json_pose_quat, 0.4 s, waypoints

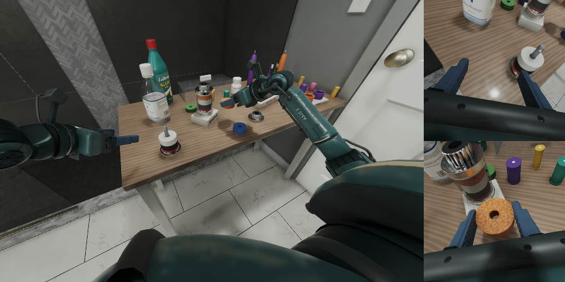R 577 -300 108, 74 40 -54, 48 -88 0, 55. L 492 87 113, 61 -56 -56, -67 -74 2, 80. Base. Head -23 42. Camera 106 -32 371, 69 -29 -67, -38 -92 0
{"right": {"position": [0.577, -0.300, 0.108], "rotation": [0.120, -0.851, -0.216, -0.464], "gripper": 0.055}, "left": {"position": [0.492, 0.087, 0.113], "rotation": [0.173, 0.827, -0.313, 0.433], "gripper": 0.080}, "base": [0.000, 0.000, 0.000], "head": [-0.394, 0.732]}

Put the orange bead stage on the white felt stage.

{"right": {"position": [0.511, -0.151, 0.148], "rotation": [0.217, -0.788, -0.388, -0.426], "gripper": 0.046}}
